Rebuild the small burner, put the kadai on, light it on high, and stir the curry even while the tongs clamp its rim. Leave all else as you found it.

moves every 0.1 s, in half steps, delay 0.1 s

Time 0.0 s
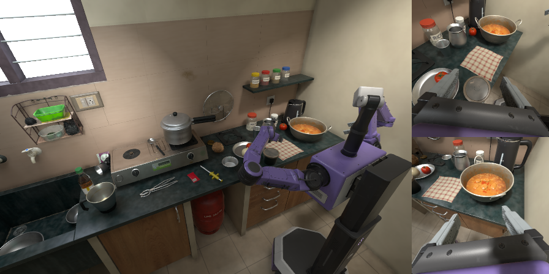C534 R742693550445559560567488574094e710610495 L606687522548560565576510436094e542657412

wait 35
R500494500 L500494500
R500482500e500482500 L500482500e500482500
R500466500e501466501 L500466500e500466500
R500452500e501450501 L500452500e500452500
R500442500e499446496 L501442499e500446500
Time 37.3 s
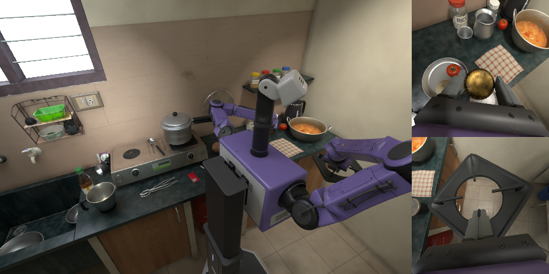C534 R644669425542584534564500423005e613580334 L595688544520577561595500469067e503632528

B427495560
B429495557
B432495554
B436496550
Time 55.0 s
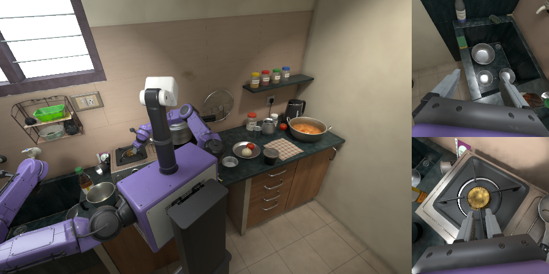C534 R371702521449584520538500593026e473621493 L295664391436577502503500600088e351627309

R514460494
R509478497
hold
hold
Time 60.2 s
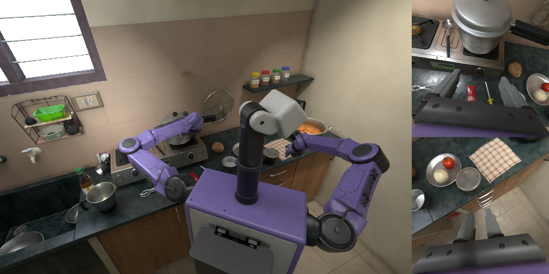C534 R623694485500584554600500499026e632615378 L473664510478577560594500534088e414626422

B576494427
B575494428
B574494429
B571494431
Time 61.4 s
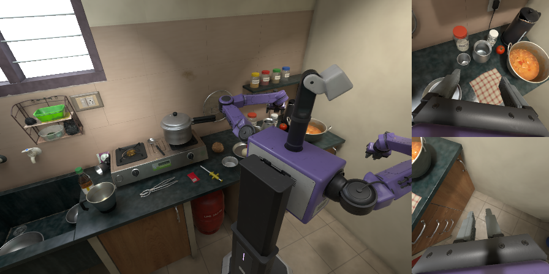C534 R734694471528584546585501447026e687615375 L620664571513577563598501480088e525626528

R494496500 L493496499 B522499483
R494496503 L492498500 B514499490
B507499496
B507499501
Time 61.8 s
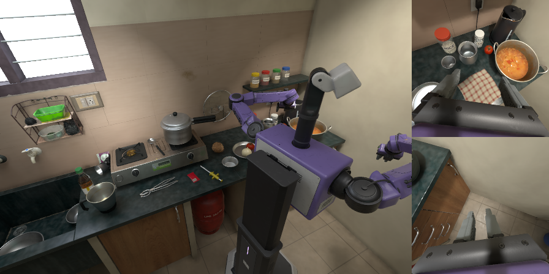C534 R744694468531584545582501443026e693615373 L635664573516577562597501475088e542626536

B516499507
B529499515
B542500525
R511512509 L511508509 B553501534
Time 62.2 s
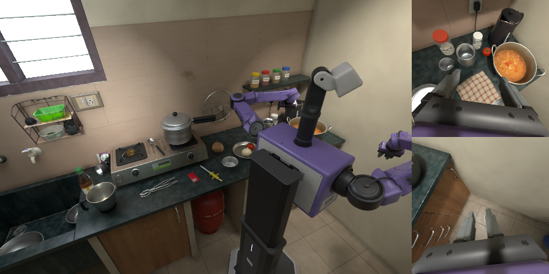C534 R751693476530584546583500444026e704615381 L640663578515576563597500476088e549627541

B561502539
B564503540
R496498501 B565503540
B562503536
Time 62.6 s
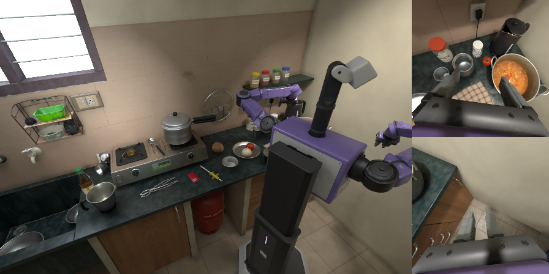C534 R764694503526584548587500451026e721615400 L645664596510577564599500485088e555627549

B556503533
B547503527
B536502520
B522502511
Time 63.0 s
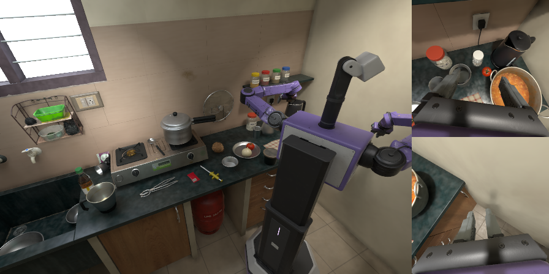C534 R775695530522584549591501459026e741615425 L649664613504577564600500493088e563627558

R494492491 L496494493
R496492490
hold
hold
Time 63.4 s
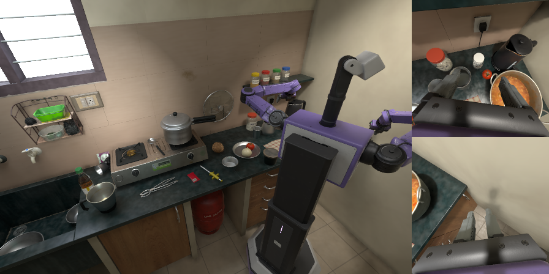C534 R775694534521584550592500460026e746615431 L648664615504577564600500494088e564627561

hold
hold
hold
hold
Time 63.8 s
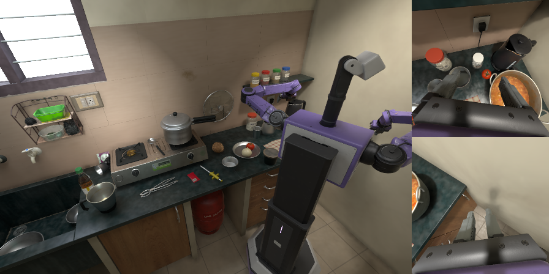C534 R776694533521584550592500460026e745615431 L649664615504577564600500494088e565627561

hold
hold
hold
hold
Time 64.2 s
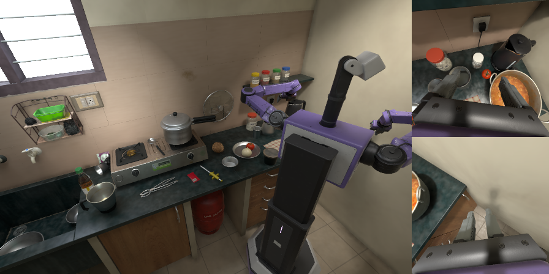C534 R776694533522584550592500460026e745615430 L649664615504576564600500494088e565627561

R484502510504502504500 L504510510499504496490 B500500500
R466502522511506509503 L511522520499510490460
R439506541520512514500 L520546537497520480500
R419508557527516519503 L525566548496530470481
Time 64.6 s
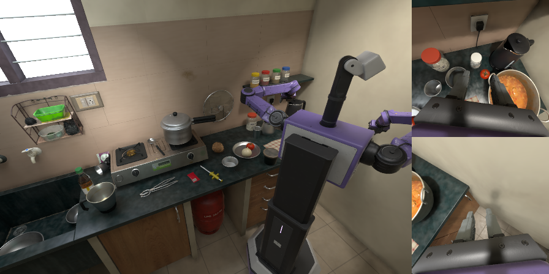C534 R773694535520583553591505458029e745615431 L650666617509577564599497490048e564628561

R409510564530518519500 L525584548492538463500
R410508563530516519500 L522590540489542460500
R422506555528514517500 L517590523486544457500
R429506548527514516500 L510584507485544459500
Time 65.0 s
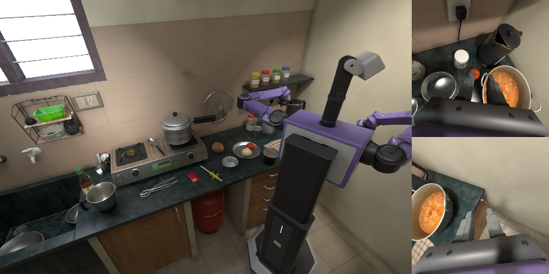C534 R757696546517575564585522451030e742614437 L654681625537575554592476470030e559636559

R430508546525514514500 L503572494485540462500
R428508549527514513500 L497560486485534467500
R423506556531516514500 L494542486489526474500
R422504557534516514500 L494528489492518483500
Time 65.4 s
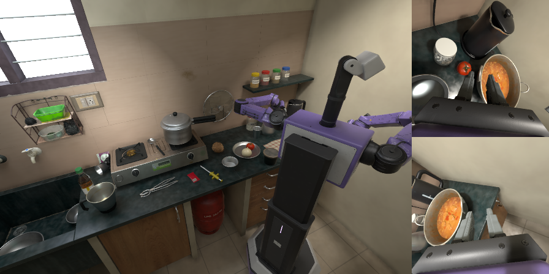C534 R745697555517566574578537449030e741617442 L655693624563569535576454454030e554643555

R432500550530514513500
R450500538523512509500 L499504496
R473498521514506506500
R487500510
